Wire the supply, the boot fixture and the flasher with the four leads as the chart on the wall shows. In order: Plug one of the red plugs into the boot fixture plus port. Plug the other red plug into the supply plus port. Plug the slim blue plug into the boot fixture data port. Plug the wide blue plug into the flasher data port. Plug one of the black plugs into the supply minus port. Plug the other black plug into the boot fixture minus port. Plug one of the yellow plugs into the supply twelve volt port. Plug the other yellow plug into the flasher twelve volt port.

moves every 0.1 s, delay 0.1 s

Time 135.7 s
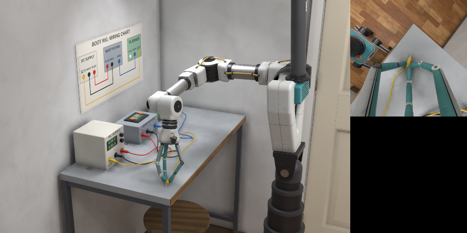C521 R487731664494596474404502529005t500488698i504506697m494505697e536647758

R500464499t500514496i494489496m509491496
R501479499
Rm509490496
hold
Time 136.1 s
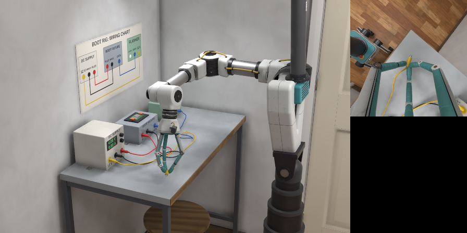C521 R487721664494596474404502529006t500487699i505505698m494505697e536640759

hold
Ri494488496m508490495
R504497507500503502500
R510493521501508504500
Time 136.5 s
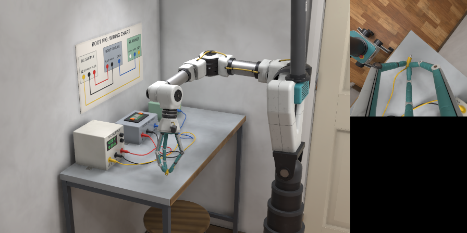C521 R487720664494596474404502529006t500487699i505505698m494505697e536640759

R516488537503513506500i487491494m510492495
R521484550504518507500
R524483557504520508500t500516494i486490493m512492494
R524483560504522508500t500518493i484488492m514490493e543472544
